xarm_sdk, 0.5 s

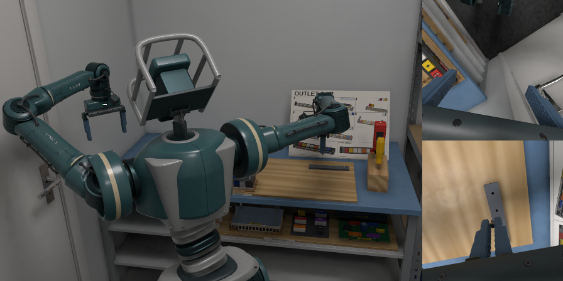R 235 -712 99, 0 -1 -100, 73 -69 1, 8. L 404 103 316, 0 0 -100, 0 100 0, 110. Base. Camera -1005 458 836, 82 -44 -38, -49 -87 -6
right.set_servo_cartesian([234.6, -711.5, 98.7, 179.5, 0.2, 46.7])
right.set_gripper_position(61)
left.set_servo_cartesian([403.5, 103.3, 315.6, -180.0, 0.0, -180.0])
left.set_gripper_position(850)
base.move(0.0, 0.0, 0.0)

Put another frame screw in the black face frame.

right.set_servo_cartesian([310.4, -580.8, 102.9, 179.9, 0.1, 46.7])
right.set_gripper_position(0)
left.set_servo_cartesian([403.6, 103.5, 315.3, -180.0, 0.0, -180.0])
base.move(0.2, 0.1, 0.0)
